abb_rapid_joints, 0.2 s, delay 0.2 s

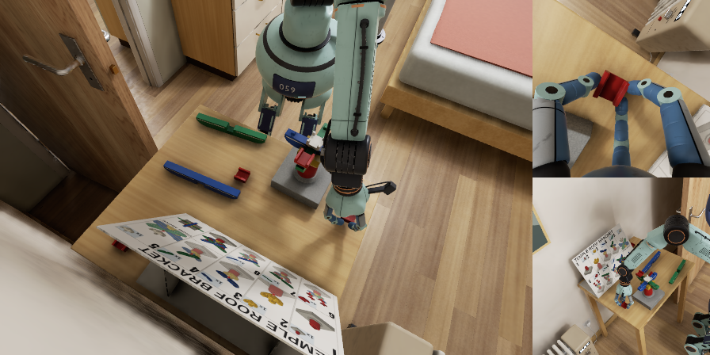R joints -16 38 94 23 32 10, 506 223 42, 6 28 -96, 97 -22 0, 29, tips 0 -37 147, 13 8 146, -14 8 146. Torso joints 242. Camera 822 60 709, -49 -8 -87, -24 97 5
MoveAbsJ [-16.3,38.4,94.4,23.3,32.3,9.8], vmax, fine, tool0;
g_MoveTo 29.5;
Set_thumb [0.0,-36.7,146.7];
Set_index [13.2,8.4,146.0];
Set_middle [-13.5,8.3,146.3];
Set_torso [241.8];

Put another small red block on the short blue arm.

MoveAbsJ [-16.4,36.0,94.3,21.9,34.6,11.6], vmax, fine, tool0;
g_MoveTo 14.7;
Set_thumb [0.0,-24.4,143.6];
Set_index [10.7,0.4,143.5];
Set_middle [-11.2,0.5,143.7];
